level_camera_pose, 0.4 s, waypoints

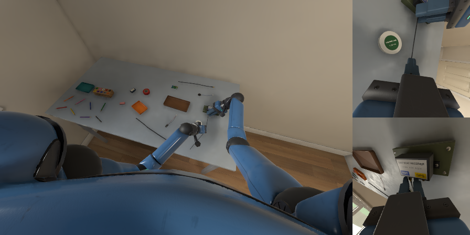R 247 754 477, -54 84 7, 81 54 -24, 15. L 193 747 344, 62 71 33, 78 -57 -24, 0. Base. Camera 1590, 0 86 51, 100 0 0
R562688369446584507581554476015 L548687336562571533578443476000 B500500500

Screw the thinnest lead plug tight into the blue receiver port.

R560688370513598487594484472015
